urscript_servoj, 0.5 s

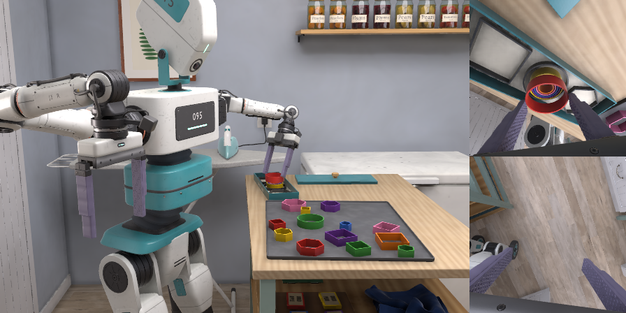R joints 36 108 -23 104 108 -100 7, 308 -523 1096, 0 0 -100, 0 -100 0, 128. L joints 90 121 -100 87 -70 98 -132, 123 584 930, -6 -45 -89, 99 -13 0, 76. Torso joints 391. Base. Camera 975 -1213 1418, -49 85 -21, 87 50 -1
servoj([0.6313, 1.8842, -0.4051, 1.8202, 1.8805, -1.7425, 0.1191]) # right
rq_move(0) # right
servoj([1.5744, 2.1163, -1.7459, 1.5146, -1.2147, 1.7189, -2.3067]) # left
rq_move(103) # left
set_torso([0.391])
set_base([0.000, 0.000, 0.0000])

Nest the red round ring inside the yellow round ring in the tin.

servoj([1.5821, 2.0896, -1.8511, 1.4847, -1.2075, 1.6301, -2.3447]) # left
rq_move(83) # left
set_base([0.000, 0.000, -0.0001])
